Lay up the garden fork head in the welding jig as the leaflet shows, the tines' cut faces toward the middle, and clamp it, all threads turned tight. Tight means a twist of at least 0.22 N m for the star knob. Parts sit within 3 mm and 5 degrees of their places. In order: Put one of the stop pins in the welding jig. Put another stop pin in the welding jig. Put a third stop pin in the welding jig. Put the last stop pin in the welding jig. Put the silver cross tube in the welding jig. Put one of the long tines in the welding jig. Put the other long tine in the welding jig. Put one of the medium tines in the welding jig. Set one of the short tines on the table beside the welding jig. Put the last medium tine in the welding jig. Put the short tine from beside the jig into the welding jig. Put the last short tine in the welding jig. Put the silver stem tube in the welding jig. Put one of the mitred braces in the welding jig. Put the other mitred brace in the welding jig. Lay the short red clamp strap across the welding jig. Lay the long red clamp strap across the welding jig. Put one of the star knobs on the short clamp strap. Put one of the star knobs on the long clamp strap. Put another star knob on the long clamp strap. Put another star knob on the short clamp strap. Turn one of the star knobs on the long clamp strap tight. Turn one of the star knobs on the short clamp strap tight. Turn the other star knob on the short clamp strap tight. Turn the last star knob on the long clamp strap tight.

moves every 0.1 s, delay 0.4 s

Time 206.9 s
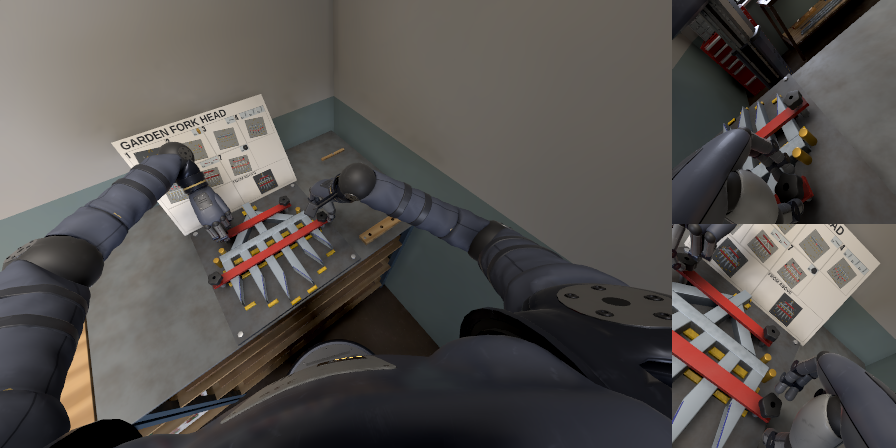C556 R490629347500600500437500577039t515520625i524574626m507574625r490540566l479539560e581604308 L415640337501600500442500581025t516475624i524434626m507434625r490457555l478458550e395580284 E486556

R500503502500490500500 L501499500500497500500t500501500i500499500m500499500
R498506504500481500500 L501500500500478501500t500502500i500498500m500498500
R497509506500474500500 L501500500500457500500t500503500i500497500m500497500e475507473
R496509508499469500500 L500501499500447500500t500503500i500496500m500496500
R496509508500468500500 L499501498500444500500t500504500i500495500m500495500r500502504l500502504
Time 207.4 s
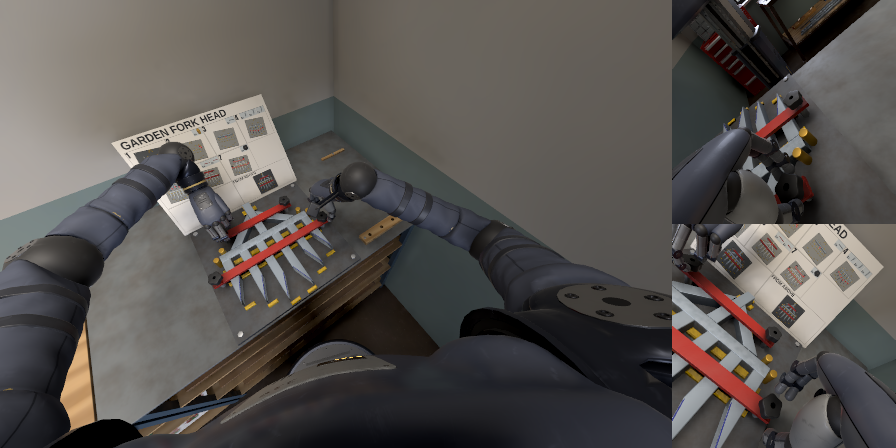C556 R490630348500600500433500574039t515520625i524573626m507574625r490540566l479539560e581604309 L415640337500600500441500581027t516475624i524433626m507433626r490457555l478458550e395580284 E486556

R497509507500474501500 L499500499500444499500t500502500l500501503
R498511505500481501500 L500500499501445499500t499500500r500502507l501502506e472503452
R499513503500490500500 L501500499501448500500l501501502
R500514500500497500500 L500500499501450500500r500500502l500500502
R500510499 L500501500501453499500r500500502l500500502
